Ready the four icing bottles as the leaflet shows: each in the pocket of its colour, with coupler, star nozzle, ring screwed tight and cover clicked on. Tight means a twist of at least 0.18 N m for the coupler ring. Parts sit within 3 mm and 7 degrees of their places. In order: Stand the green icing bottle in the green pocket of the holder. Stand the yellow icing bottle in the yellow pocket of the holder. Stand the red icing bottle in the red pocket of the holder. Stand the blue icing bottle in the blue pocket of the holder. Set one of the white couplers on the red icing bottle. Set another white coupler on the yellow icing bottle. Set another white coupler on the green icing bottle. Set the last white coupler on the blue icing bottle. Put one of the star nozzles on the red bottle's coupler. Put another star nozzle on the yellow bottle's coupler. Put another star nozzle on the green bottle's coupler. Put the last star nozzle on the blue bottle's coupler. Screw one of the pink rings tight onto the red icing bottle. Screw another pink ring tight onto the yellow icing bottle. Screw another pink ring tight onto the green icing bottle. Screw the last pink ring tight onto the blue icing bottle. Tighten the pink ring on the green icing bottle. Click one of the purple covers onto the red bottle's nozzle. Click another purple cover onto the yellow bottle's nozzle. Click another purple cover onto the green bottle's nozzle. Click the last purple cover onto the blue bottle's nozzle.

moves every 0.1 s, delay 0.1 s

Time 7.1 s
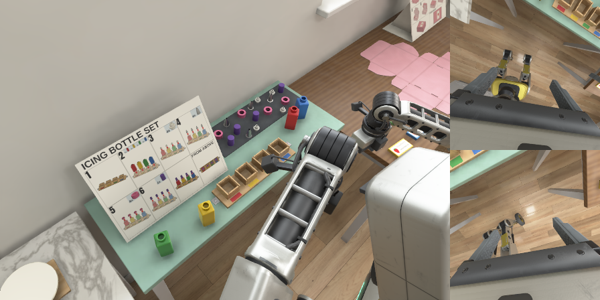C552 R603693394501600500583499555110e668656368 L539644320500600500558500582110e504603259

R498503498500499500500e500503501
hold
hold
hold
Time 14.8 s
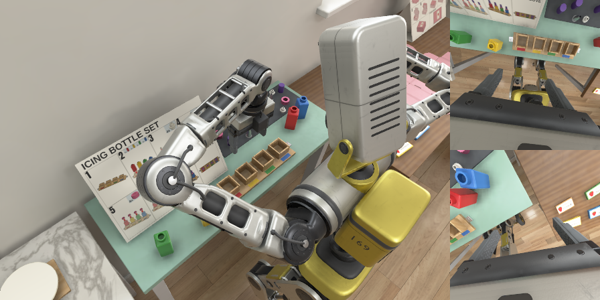C552 R617694465500600500591500542110e678657429 L514662380501600500580500561089e473616325

L462527471500506500500
L461527471500505500495
L461527471499505501500e493529456
L462527471499506501494e498528456
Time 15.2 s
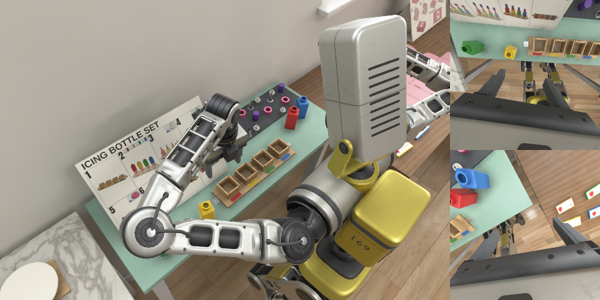C552 R617694465500600500591500542110e678657429 L497674368501600500584499554079e465630307

L463527472500506500500
L462528471500505500495
L461528471500505501500
L462527471500506501495
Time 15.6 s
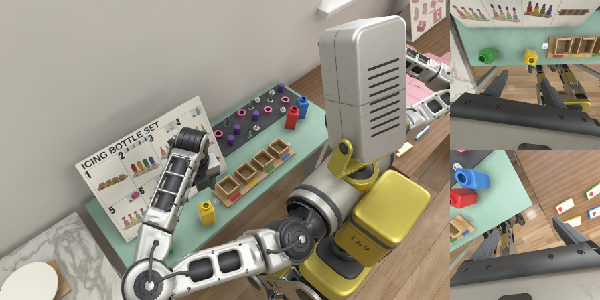C552 R617694465500600500591500542110e678657429 L481686355501600500589499546068e466644288

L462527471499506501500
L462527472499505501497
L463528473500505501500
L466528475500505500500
